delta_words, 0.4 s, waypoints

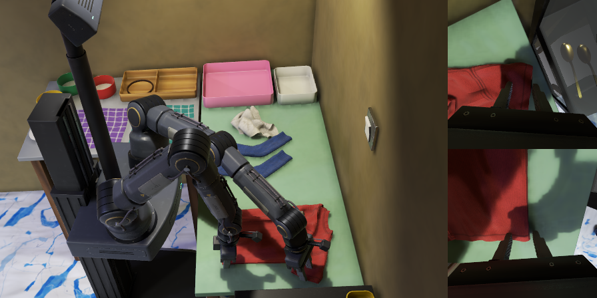R -71 1348 929, -11 99 10, 3 10 -99, 39. L 177 1349 873, 23 97 -9, -47 3 -88, 39. Base. Camera 1368, -4 68 73, 100 6 0

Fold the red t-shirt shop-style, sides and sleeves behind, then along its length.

R down 3 L right 1 down 5 B500500500
